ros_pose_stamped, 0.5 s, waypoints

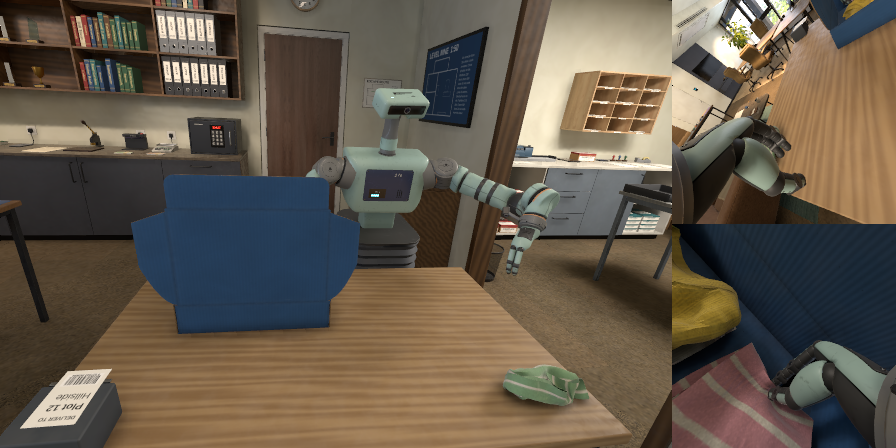R 513 -566 30, -15 0 -99, 99 0 -15, 0, tips 12 29 105, 18 40 105, 2 40 106. L 590 227 173, 0 0 -100, -71 70 0, 34, tips 13 -16 105, 18 -63 105, 4 -63 105. Base. Camera 1302 -373 566, -93 14 -35, 13 99 5
right_pose: {position: {x: 0.5135, y: -0.5661, z: 0.0302}, orientation: {x: -0.704, y: -0.707, z: 0.050, w: 0.053}}
right_gripper: {position: 0.0000}
right_thumb: {thumb_x: 0.0122, thumb_y: 0.0291, thumb_z: 0.1047}
right_index: {index_x: 0.0176, index_y: 0.0403, index_z: 0.1049}
right_middle: {middle_x: 0.0022, middle_y: 0.0397, middle_z: 0.1058}
left_pose: {position: {x: 0.5903, y: 0.2268, z: 0.1728}, orientation: {x: -0.385, y: 0.923, z: 0.000, w: 0.001}}
left_gripper: {position: 0.0340}
left_thumb: {thumb_x: 0.0126, thumb_y: -0.0161, thumb_z: 0.1045}
left_index: {index_x: 0.0179, index_y: -0.0626, index_z: 0.1053}
left_middle: {middle_x: 0.0035, middle_y: -0.0627, middle_z: 0.1053}
base: {forward: 0.0000, left: 0.0000, turn_left: 0.000}

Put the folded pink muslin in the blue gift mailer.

right_pose: {position: {x: 0.5148, y: -0.5669, z: 0.0286}, orientation: {x: -0.704, y: -0.707, z: 0.050, w: 0.053}}
right_gripper: {position: 0.0219}
right_thumb: {thumb_x: 0.0124, thumb_y: 0.0212, thumb_z: 0.1043}
right_index: {index_x: 0.0177, index_y: 0.0599, index_z: 0.1062}
right_middle: {middle_x: 0.0034, middle_y: 0.0571, middle_z: 0.1053}
left_pose: {position: {x: 0.5903, y: 0.2273, z: 0.1726}, orientation: {x: -0.385, y: 0.923, z: -0.001, w: 0.000}}
left_gripper: {position: 0.0342}
left_thumb: {thumb_x: 0.0127, thumb_y: -0.0158, thumb_z: 0.1045}
left_index: {index_x: 0.0179, index_y: -0.0627, index_z: 0.1053}
left_middle: {middle_x: 0.0036, middle_y: -0.0628, middle_z: 0.1052}
base: {forward: 0.0000, left: 0.0002, turn_left: 0.000}
